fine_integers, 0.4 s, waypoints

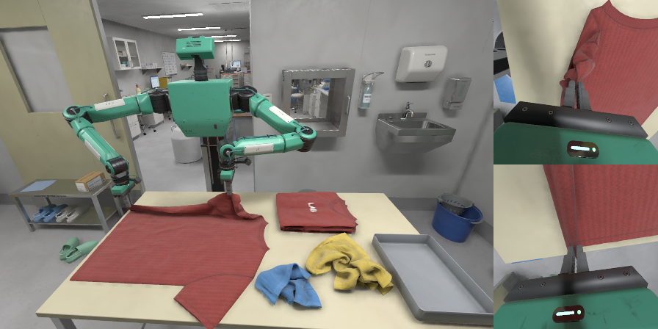R 460 -325 59, 0 0 -100, 100 0 0, 5. L 467 181 139, 0 0 -100, 100 0 0, 5. Base. Camera 1339 343 679, -90 -8 -42, -7 100 -4
46026,-32527,5888,-22140,-22219,15,535,46724,18130,13865,-22200,-22171,27,521,0,0,0

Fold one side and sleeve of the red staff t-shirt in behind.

47685,-32588,4936,-22148,-22226,4,679,50678,18153,10979,-22210,-22178,10,709,2,8,0
